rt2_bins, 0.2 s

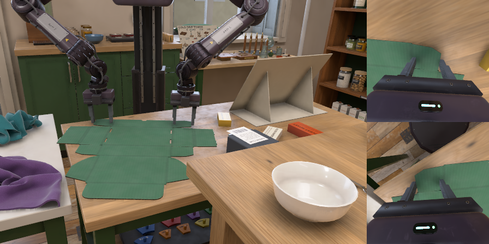R 300 -146 18, 0 4 -100, 0 100 4, 61. L 298 178 19, 0 -3 -100, -1 100 -3, 61. Base. Camera 1432 162 484, -92 1 -38, 0 100 3

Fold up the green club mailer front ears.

0 125 128 128 128 128 128 116 125 129 128 128 128 128 115 128 128 128
